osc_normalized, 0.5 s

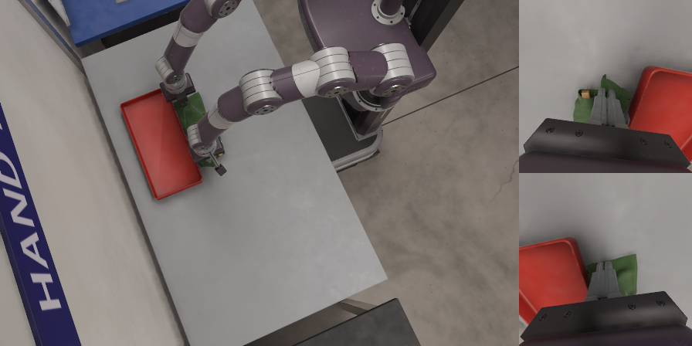R 546 -97 24, 1 0 -100, -100 -1 -1, 2. L 531 114 14, -1 0 -100, 100 0 -1, 5. Base. Camera 514 528 1462, -7 -21 -98, -93 38 -1

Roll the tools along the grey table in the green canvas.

[-0.005, 0.000, 0.039, 0.000, 0.000, 0.000, 0.90, 0.000, 0.001, 0.035, 0.000, 0.000, 0.000, 0.85, 0.000, 0.000, 0.000]
